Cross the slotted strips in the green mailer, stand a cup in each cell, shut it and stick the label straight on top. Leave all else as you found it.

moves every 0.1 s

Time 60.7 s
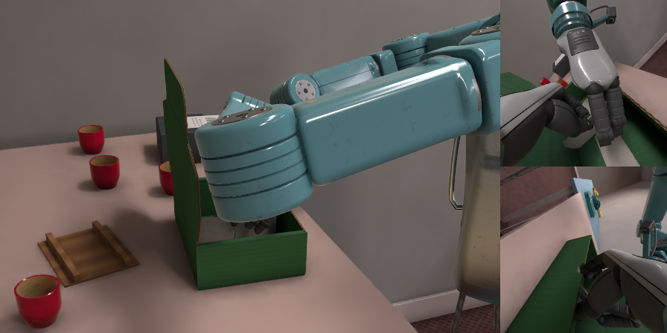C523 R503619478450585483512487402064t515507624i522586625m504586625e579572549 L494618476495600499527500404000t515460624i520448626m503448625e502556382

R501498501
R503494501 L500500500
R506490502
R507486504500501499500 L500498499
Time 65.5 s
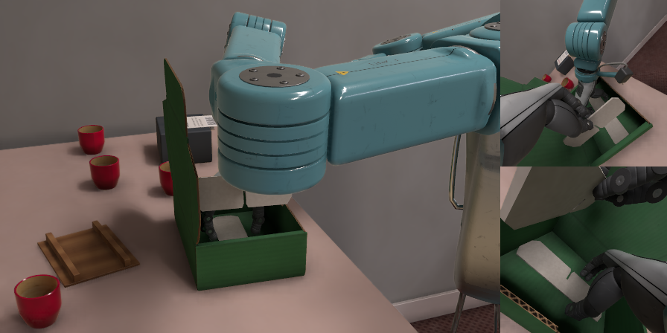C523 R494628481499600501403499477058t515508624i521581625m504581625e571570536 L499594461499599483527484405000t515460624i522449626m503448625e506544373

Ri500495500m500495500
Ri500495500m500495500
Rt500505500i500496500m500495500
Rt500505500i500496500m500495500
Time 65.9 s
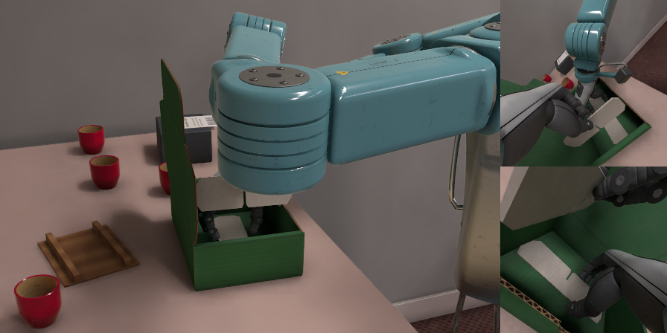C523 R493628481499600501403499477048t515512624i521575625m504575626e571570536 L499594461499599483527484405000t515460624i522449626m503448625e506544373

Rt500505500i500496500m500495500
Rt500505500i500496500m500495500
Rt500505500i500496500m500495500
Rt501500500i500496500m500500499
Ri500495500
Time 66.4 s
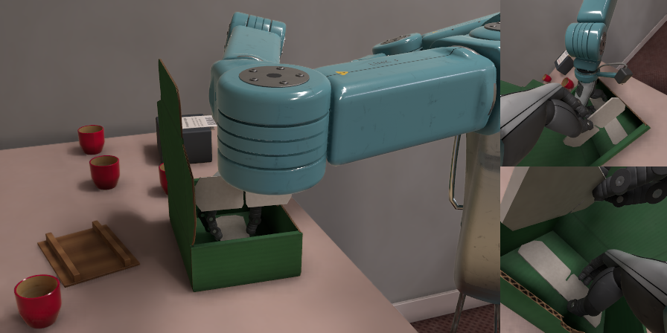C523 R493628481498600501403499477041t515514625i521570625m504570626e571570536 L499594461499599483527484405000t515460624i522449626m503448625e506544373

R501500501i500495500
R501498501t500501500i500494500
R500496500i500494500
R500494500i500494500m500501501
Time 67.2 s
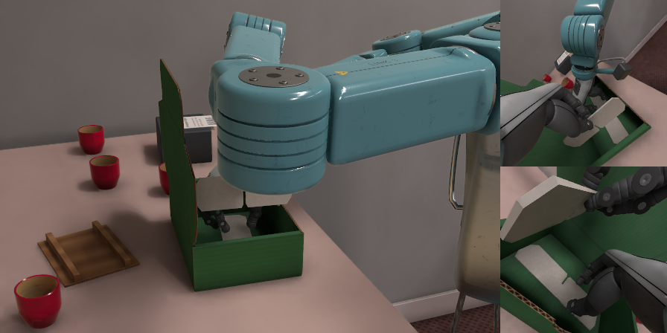C523 R494625481498600501403498477035t515514624i521558626m504572626e571569537 L498594461499599483527484405000t515460624i522449626m503448625e506544373

Ri500493500
Rt500506499i500497498m500498499
Rt500503500i500499499m500499500
Rt500507500i500499500m500495500
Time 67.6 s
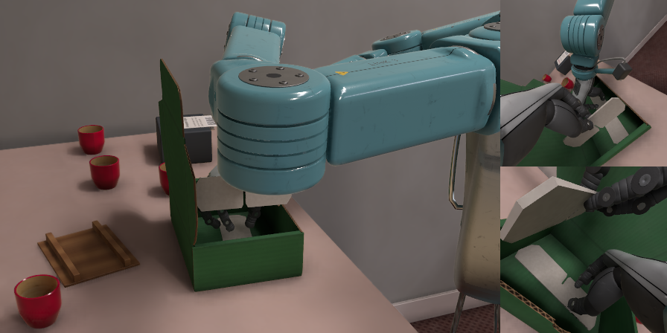C523 R494625481498600501403498477028t515518624i521551625m504571625e571569537 L498594461499599483527484405000t515460624i522449626m503448625e506544373

Rt500506500m500495500
Rt500507500m500494500
Rt500506500m500495500
Rt500505500m500495500
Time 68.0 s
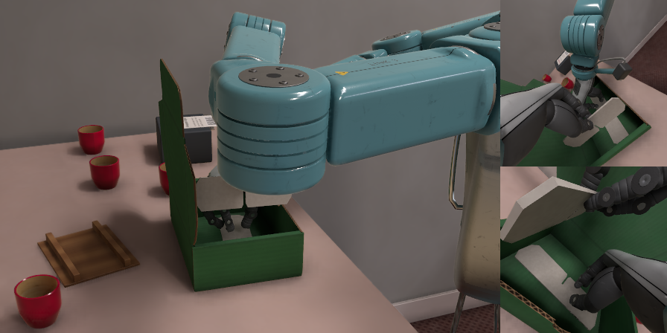C523 R494625481498600501403498477018t515525624i521551626m504565626e571569537 L498594461499599483527484405000t515460624i522449626m503448625e506544373

Rt500505500m500495500
Rt500505500m500495500
Rt500505500m500495500
Rt500505500m500494500
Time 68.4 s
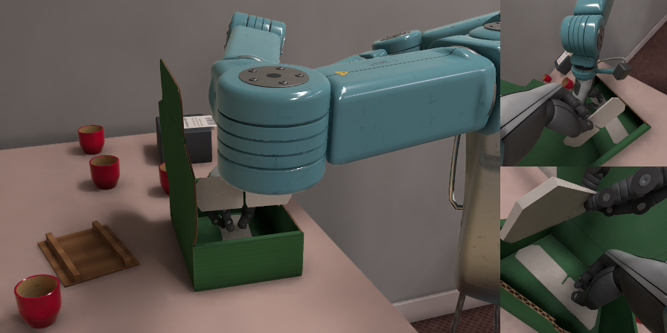C523 R494625481498600501403498477009t515531624i521551626m504559626e571569537 L498594461499599483527484405000t515460624i522449626m503448625e506544373

Rt500505500m500494500
Rt500505500m500494500
Rt500498500i500511500m500507500 L500495500
Rt500491500i500517501m500514500 L500485499t504475488i498519490m502509495
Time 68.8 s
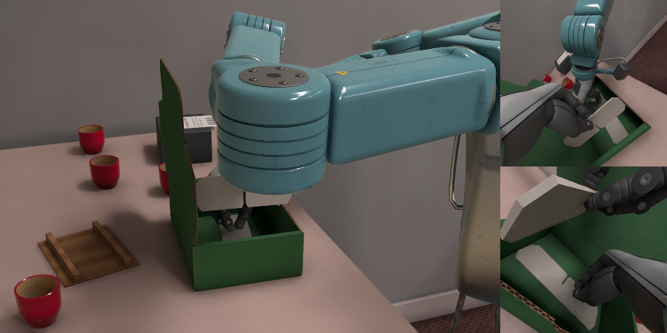C523 R494625481498600501403498477001t516536624i521551626m504553626e571569537 L498594461499599483527484405000t515460624i522449626m503448625e506544373

R500500500500501500500t499485500i500520500m500515499 L499472498501500500500
R499499499t500483500i500520500m500519500 L499459496502500500500
R499498497500502500500t500482500i500519499m500518500 L499450496i499518492m500507497
R498497495500504499500t500482500i500518499m500520500 L499447496502500501500
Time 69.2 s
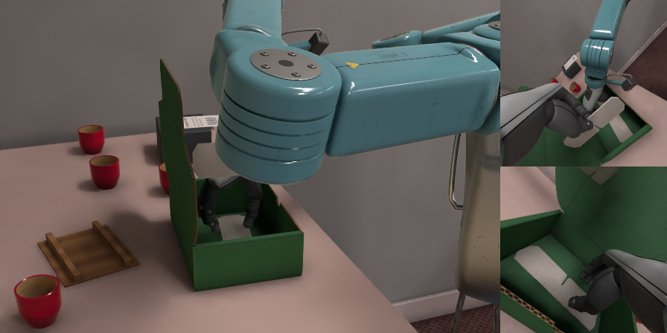C523 R493624481498600501402498478045t515517625i521578626m504577626e571568536 L498577460499599486527487405000t515460624i520448625m505448625e506540372

R498497494499505499500 L500449497
R498497495499505499500 L500452496501500500500i498520491m500509495e498484504
R499498496500503499500 L500461497501500500500e498486504
L500477499e500492504
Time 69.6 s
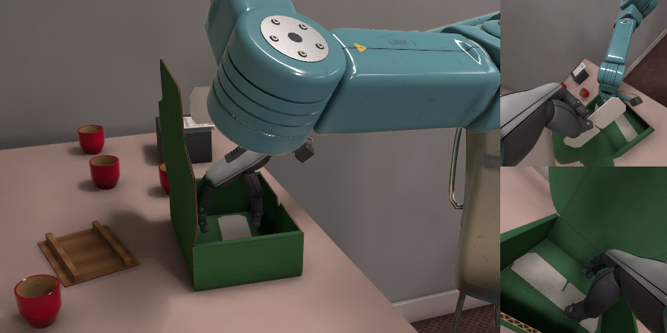C523 R493623479500600500401500484070t515504624i521589625m504589625e570568533 L498558458498599488527489404000t515460624i522449626m504447626e506534374

L499490499
L499497500
hold
hold
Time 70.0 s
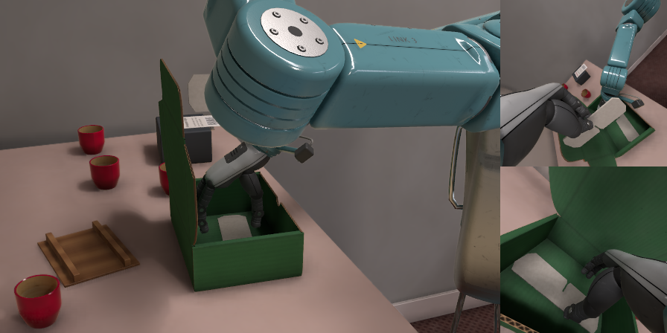C523 R493623479500600500401500485070t515504624i521589625m504589625e570568533 L498555458498599488527489404000t515460624i522449626m503447625e506533375

hold
Ri500501500m500499500
Rt500497500i499505501m500488497
Rt500491500i497510500m500469484
Rt500487499i495513499m501461466
Rt501487499i496511498m502469457
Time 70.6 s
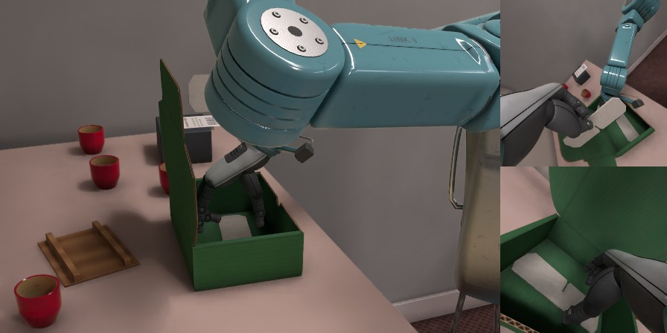C523 R493623479500600500401500485068t515496624i518600625m504559608e570568533 L498555458498599488527489404000t515460624i522449626m503447625e505533375

Rt500492499m502485467
Rm501495483
Rm500499494 Lt505475489i497520490m501510495
hold
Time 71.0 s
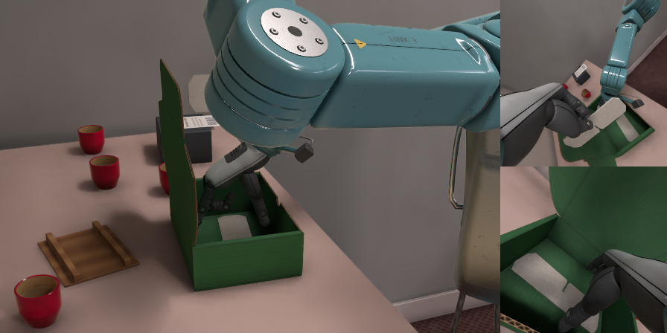C523 R493623479500600500401500485072t515488623i516606624m506544575e570568533 L498555458498599488527489404000t515460624i522449626m503447625e505533375

Rt500509501i499495501m500500499
Rt500515502i499490502
Rt500515499i500489501
Rt500512494i500487496
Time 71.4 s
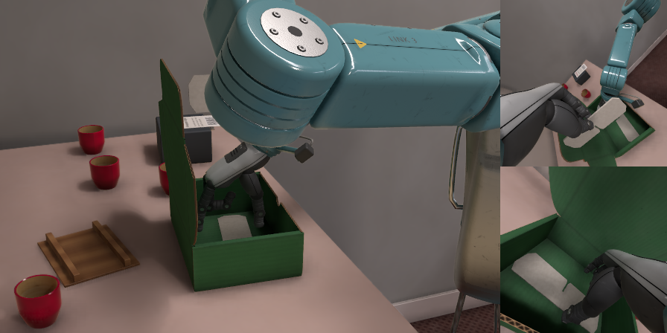C523 R493623479500600500401500485054t515501625i515596626m506544575e570568533 L498555458498599488527489404000t515461624i522450626m503448625e505533375

Rt500510489i500489492
Rt500503494i500494494
Rt500502494i500496492
Rt500505498i500495499m500500499
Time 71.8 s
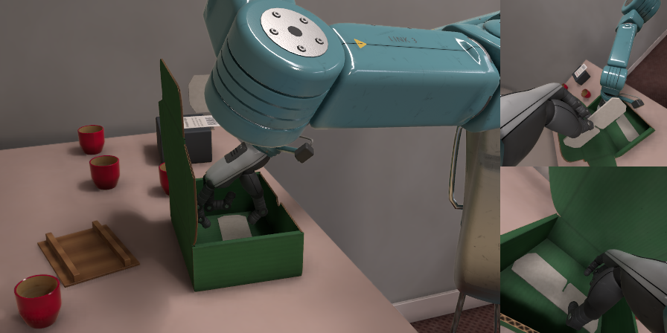C523 R493623479500600500401500485039t515510616i515585619m506544575e570568533 L498555458498599488527489404000t515461624i522450626m503448625e505533375

Rt500501498i500499498m500500499
Ri500500498m500499500
Rt500498499m500500501
hold
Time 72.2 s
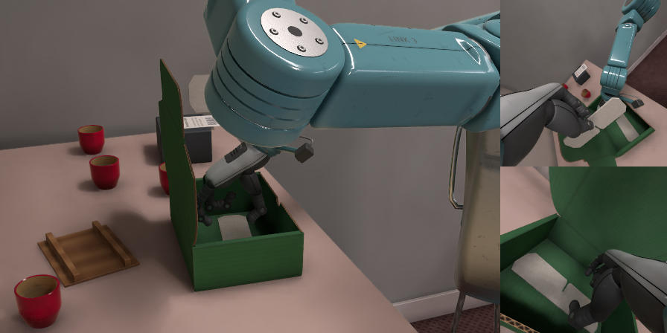C523 R493623479500600500401500485036t515511614i515582615m506543574e570568533 L498555458498599488527489404000t515461624i522450626m503448625e505533375

hold
R501501500
R502501500
R503502500
R504502500
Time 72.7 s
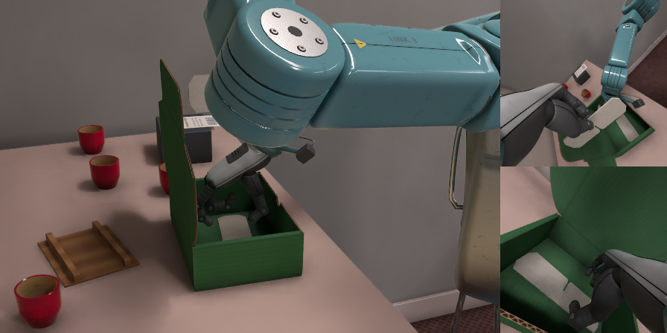C523 R493623479500600500401500485037t515511613i515582614m506544575e570568533 L498555458498599488527489404000t515461624i522450626m503448625e505533375

R504502499
R504502499
R504502499
R503502500
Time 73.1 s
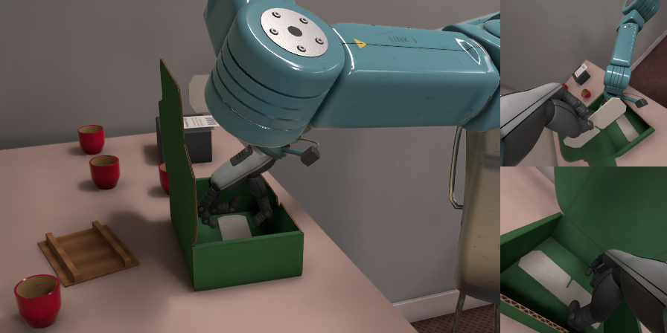C523 R495624478500600500401500485037t515511613i515582614m506544575e571569534 L498555458498599488527489404000t515461624i522450626m503448625e505533375

R502502500
R502502500
hold
hold
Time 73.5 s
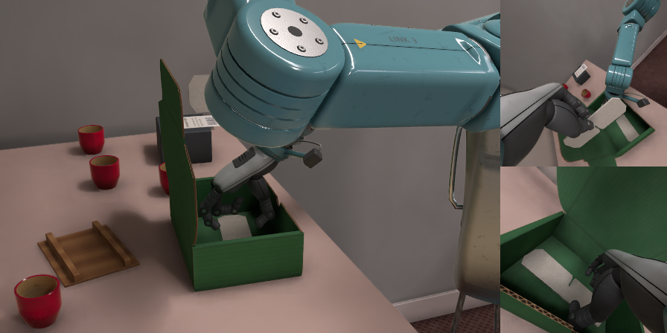C523 R496625478500600500401500485037t515511613i515582614m506544575e571570535 L498555458498599488527489404000t515461624i522450626m503448625e505533375

hold
R500506499t500502500i500499500m500500499
R500512498500501500500t500506499i500495499m500500498
R500514499t500502500i500498500m500500499
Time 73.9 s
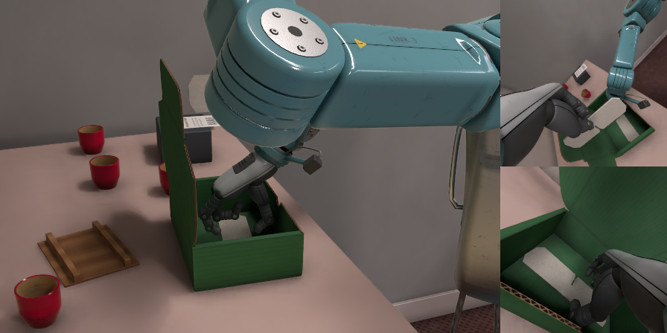C523 R496627478500600500401500485034t515513613i515581614m506544574e571571534 L498555458498599488527489404000t515461624i522450626m503448625e505533375

R500512500t500505499i501494499m500500498
R500509500t500508499i501491498m500500497
R500507500t500509499m500500497
Rt500495499i499506500m500500502
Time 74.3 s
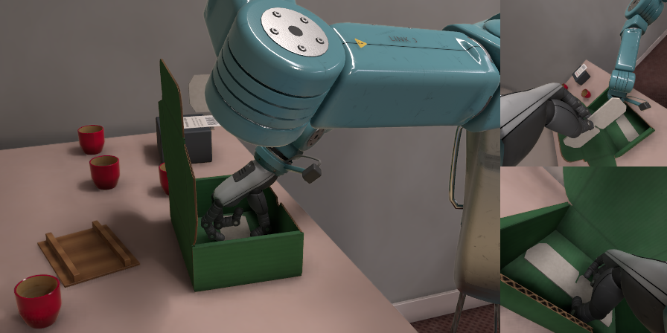C523 R496631478500600500401500485026t515518612i516575612m506544571e572573533 L498555458498599488527489404000t515461624i522450626m503448625e505533375

Rt500494498i499507499
Rt500493498i499508499m500500503
Rt500495499i499507499
Ri500505500
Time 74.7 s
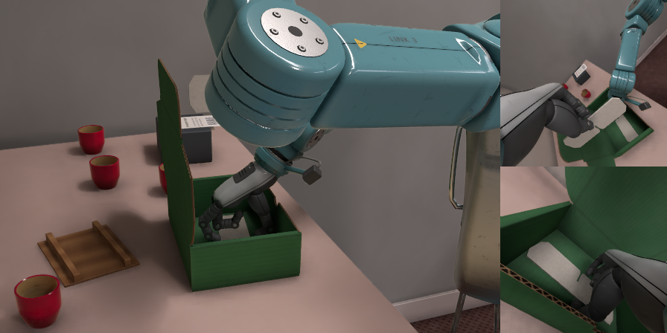C523 R496631478500600500401500485036t515512610i515582611m506544574e572573533 L498555458498599488527489404000t515461624i522450626m503448625e505533375

Rt500500501
R501502500t501506497i501494497
R500503500i501493497
R500504500i501493497
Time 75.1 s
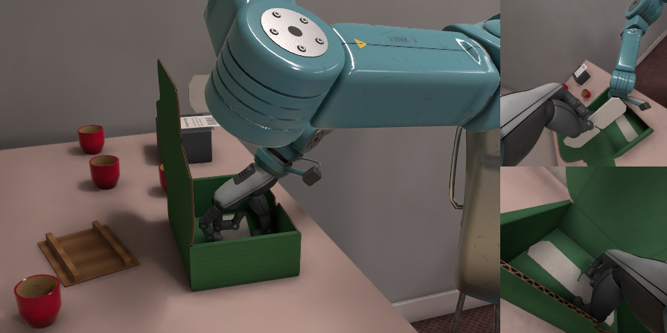C523 R496632478500600500401500485029t516517607i516577608m506544574e572573533 L498555458498599488527489404000t515461624i522450626m503448625e505533375

R500503499t501504498i501496499
R501503499t500502500i500499500
Rt500503500i500497500m500500499
Rt500504499i500496499m500500497
R500503501
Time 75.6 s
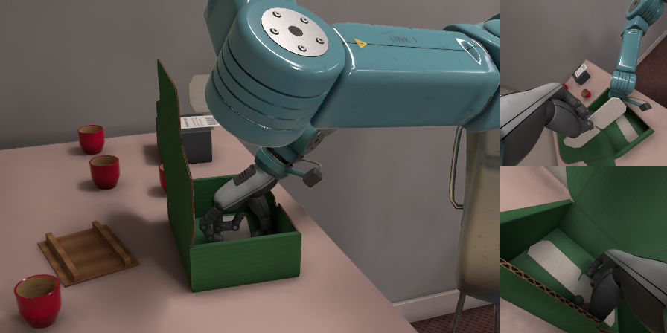C523 R496632478500600500401500485028t516518607i516577607m506544572e572574532 L498555458498599488527489404000t515461624i522450626m503448625e505533375

Rm500500497
Rm500500497
hold
Rm500500497
hold
R500502501m500500497
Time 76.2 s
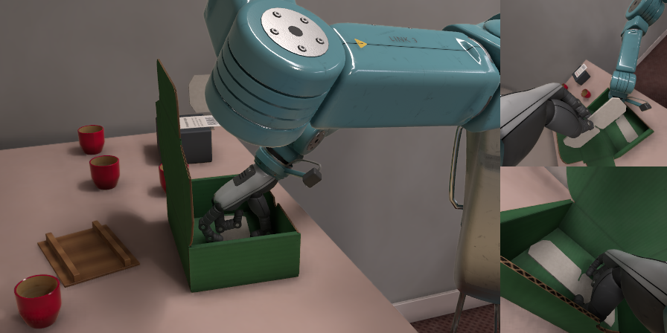C523 R496633478500600500401500485027t516518606i516578607m506544567e572574532 L498555458498599488527489404000t515461624i522450626m503448625e505533375

R500499501
R500496501
R498493501m500501498
R496491501
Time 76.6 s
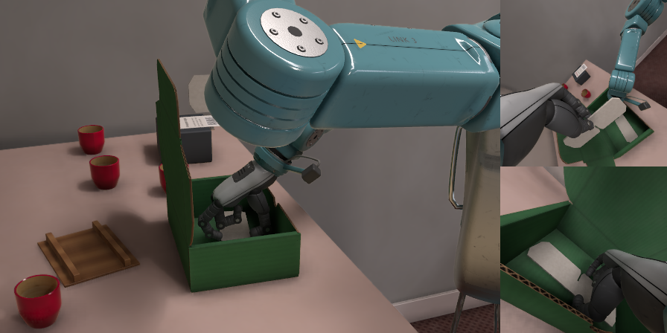C523 R496631478500600500401500485027t516518607i516578607m506544565e572573533 L498555458498599488527489404000t515461624i522450626m503448625e505533375

R495490502
R495490502
R496493501
hold
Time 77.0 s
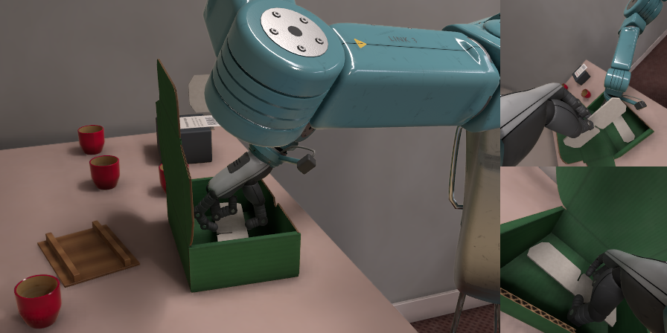C523 R494627479500600500401500485028t516518607i516578607m506545564e571571532 L498555458498599488527489404000t515461624i522450626m503448625e505533375

hold
hold
R500495501
R500489501
R500481500
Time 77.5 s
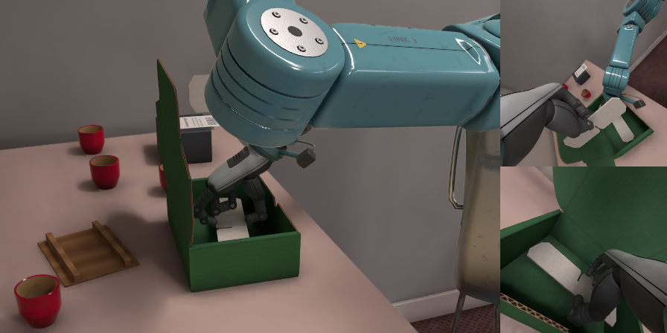C523 R494624479500600500401500486028t516518607i516578607m506545564e571570533 L498555458498599488527489404000t515461624i522450626m503448625e505533375

R500476500
R500474501500501500500
R501475503500503500500
R501477506500507500500
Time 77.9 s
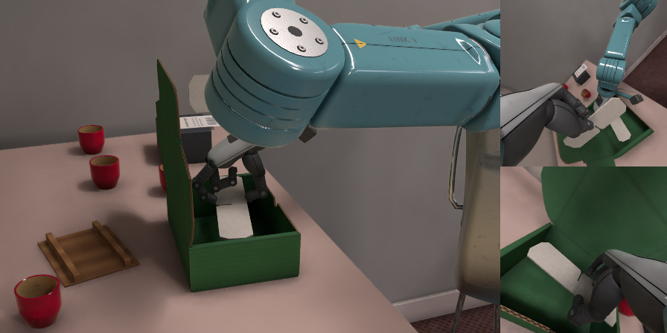C523 R494614480500600500401500489028t516518607i516578607m506545564e570565535 L498555458498599488527489404000t515461624i522450626m503448625e505533375

R502481509499512500500
R503489513499517501500
R503496517499522501500e500498504
R503500519500524501500e500499502
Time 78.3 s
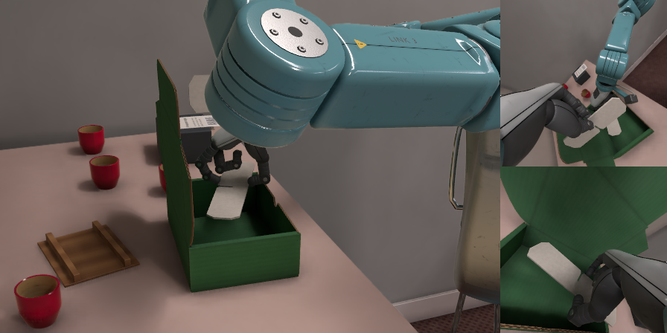C523 R495610486499600499401499515028t516518607i516578607m506545564e570564537 L498555458498599488527489404000t515461624i522450626m503448625e505533375

R503500519500525500500e500501499
R504500519499525500500e500502498
R504500519499525501500
R504501519500525501500e499499497
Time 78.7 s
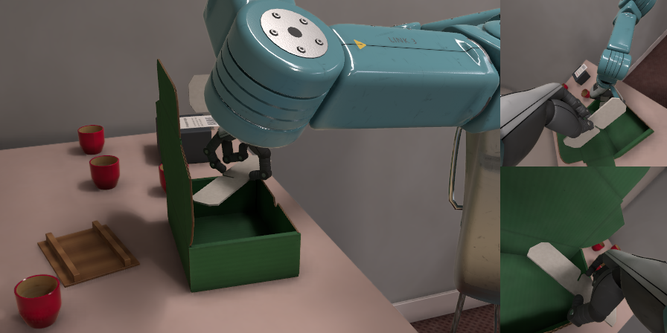C523 R496610494497600498413498550028t516518607i516578607m506545564e570564537 L498555458498599488527489404000t515461624i522450626m503448625e505533375

R504501519500524501500e497492497
R504500519500524501500e497493496
R503500519500524501500e498498495
R503503516499521500500e498501494
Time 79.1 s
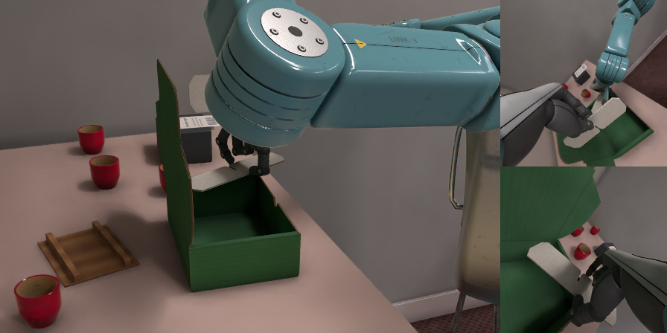C523 R498610502495600499435498576028t516518607i516578607m506545564e569563535 L498555458498599488527489404000t515461624i522450626m503448625e505533375

R502505513500517500500e498498495
R502506508500511500500e498497497
R501508505500507500500e499498498 Lt503474488i497519491m502510494
R501508503
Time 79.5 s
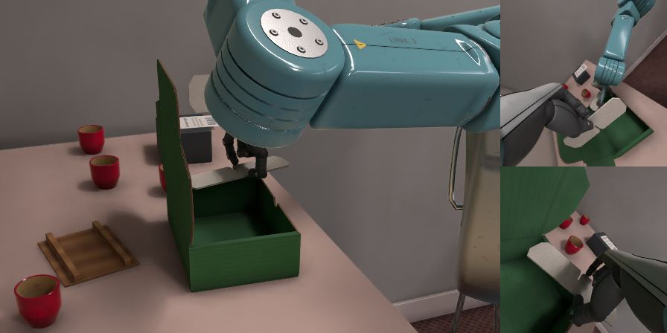C523 R498613505495600499448498585028t516518607i516578607m506545564e568562534 L498555458498599488527489404000t515461624i522449626m504448625e505533375

R500507501
R500505500500500500500 Lm500508496
R500504500
hold
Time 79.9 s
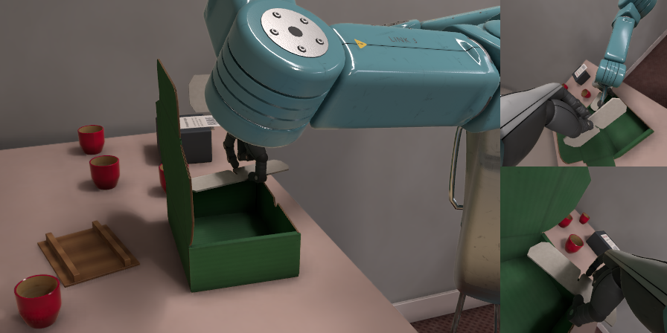C523 R499614505495600499448498585028t516518606i516578607m506545564e568563533 L498555458498599488527489404000t515461624i522449626m505448625e505533375

hold
R499499500t499501500i500497500
R499496500t500500501i500499500
R499490499t500499500i500501501
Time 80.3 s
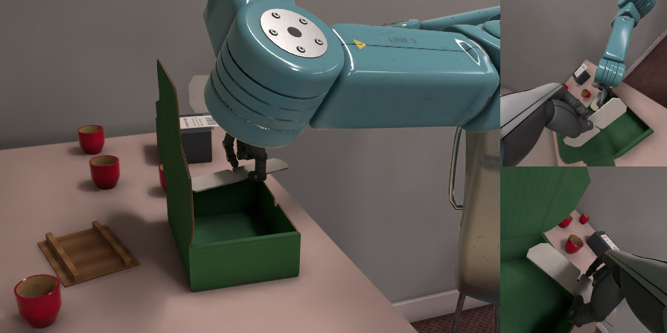C523 R498613505495600499448498585028t516518607i516577608m506545564e568562533 L498555458498599488527489404000t515461624i522449626m505448625e505533375

R500486499t500498500i500502502
R501482500t499496503i499504505m500500501
R501482501t499491510i499509512m500499505
R500488501t500489515i500510515m500499507 Lt505474488
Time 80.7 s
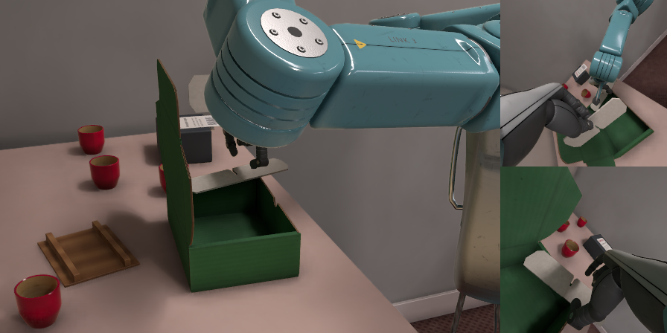C523 R499606505495600499448498585038t515511614i515586618m506544567e568559534 L498555458498599488527489404000t515461624i522449626m505448625e505533375

R500496500t498488514m500499507
Rt500493508i500504505m500500505
Rt502496502m500500503
Rt502499500m500500502
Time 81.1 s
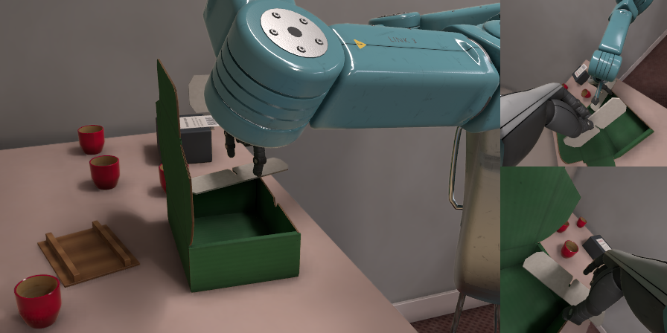C523 R499606505495600499448498585051t516502624i515592625m506543573e568559534 L498555458498599488527489404000t515460624i522449626m505448625e505533375

Rt501499500
Rt498499500
hold
Rt499500500
Ri501501500m500500501
Rt500497500i502505500m499502513
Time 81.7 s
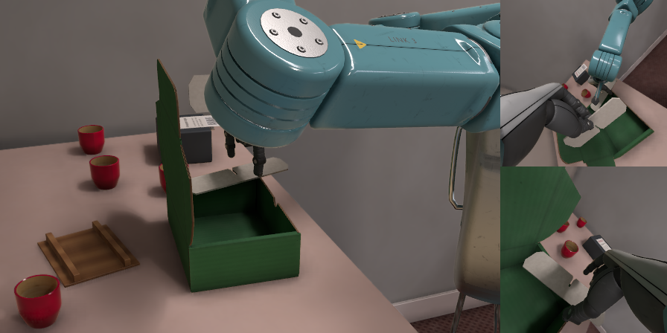C523 R499606505495600499448498585052t515501624i515592626m506543574e568559534 L498555458498599488527489404000t515460624i522449626m505448625e505533375

Rt500492500i504510500m498513534
Rt500488499i505510499m498542547
Rt500490499i504508499m499554536
Rm500548516
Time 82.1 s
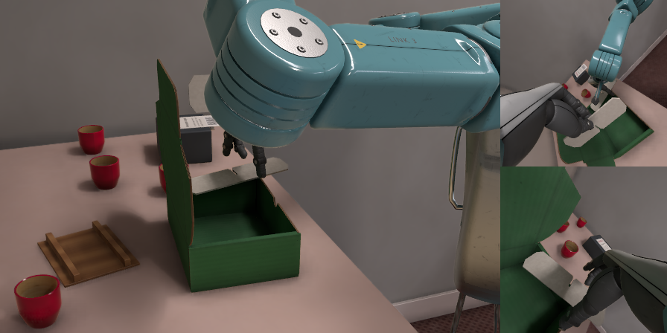C523 R499606505495600499448498585086t515490624i520602625m504579623e568559534 L498555458498599488527489404000t515460624i522449626m505448625e505533375

Rm500527502
hold
Rm500504499
Rm500502500
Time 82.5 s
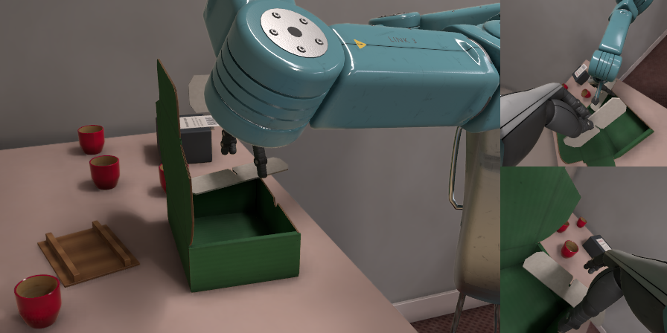C523 R499606505495600499448498585096t515488623i521606624m504606625e568559534 L498555458498599488527489404000t515460624i522449626m505448625e505533375

hold
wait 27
Lt506474488m500509495
hold
hold
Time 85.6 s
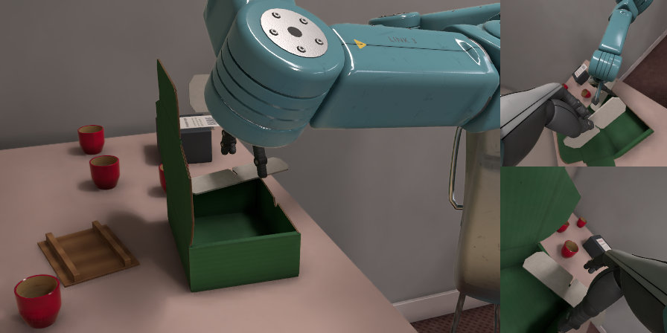C523 R499606505495600499448498585096t515488623i521606624m504607625e568559534 L498555458498599488527489404000t516461624i522449626m504448625e505533375

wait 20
Lt504474488m501509495
hold
hold
hold
Lm500508495
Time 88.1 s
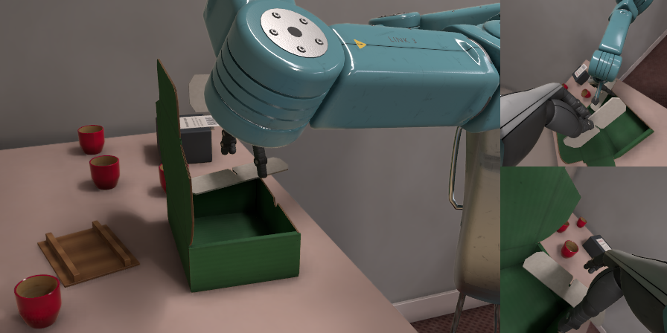C523 R499606505495600499448498585096t515488623i521606624m504607625e568559534 L498555458498599488527489404000t516461624i522449626m505448625e505533375

hold
hold
hold
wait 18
Lm500508496
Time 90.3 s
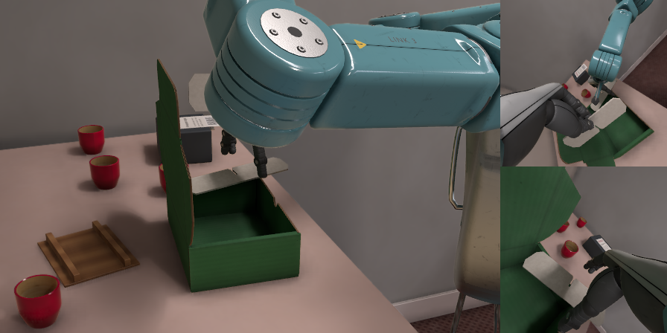C523 R499606505495600499448498585096t515488623i521606624m504607625e568559534 L498555458498599488527489404000t516460624i522449626m505448625e505533375

hold
hold
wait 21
Lt506474488m499507496
hold
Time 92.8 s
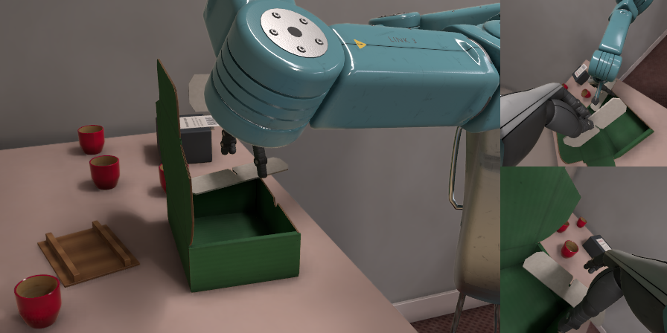C523 R499606505495600499448498585096t515488623i521606624m504607625e568559534 L498555458498599488527489404000t516460624i522449626m505447625e505533375

hold
Lm501508496
hold
hold
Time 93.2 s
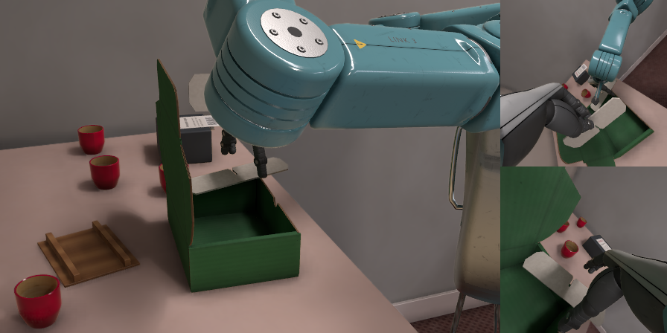C523 R499606505495600499448498585096t515488623i521606624m504607625e568559534 L498555458498599488527489404000t516460624i522449626m505448625e505533375

hold
hold
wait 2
R500500502498501499500t500508502i500492502m500496500e500495503
R501500504495502498500t500514502i500486502m500491500e501493507
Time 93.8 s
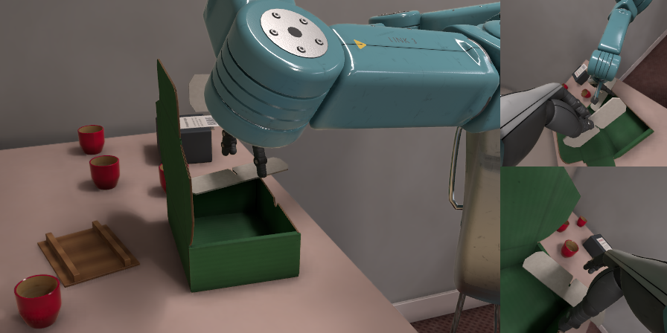C523 R499606506496600497449500586096t515492624i521601625m504604625e568558535 L498555458498599488527489404000t516460624i522449626m505448625e505533375

R501500507490503497500t500516501i500485501m500488500e503492512
R501500510486504495500t500511500i500489500m500488500e504492515
R501500512484505494500t500509500i500491500m500488500e505492517
R501500512483505494500t500511500i500490500m500488500e506493517
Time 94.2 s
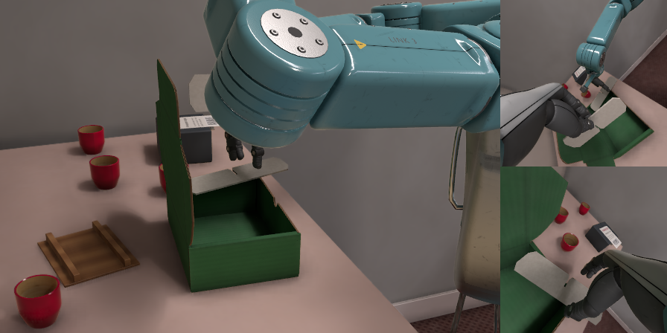C523 R499606509502597478455521587065t515507625i521585626m504589625e569555540 L498555458498599488527489404000t516460624i522449626m505448625e505533375

R502500512483505494500t500512500i500490500m500488500e507494517
R502500512483505494500t500510500i500490500m500488500e507494516
R502501512483505494500t500509500i500488500m500488500e507496514
R502502513483505494500t500509500i500492500m500488500e507501512
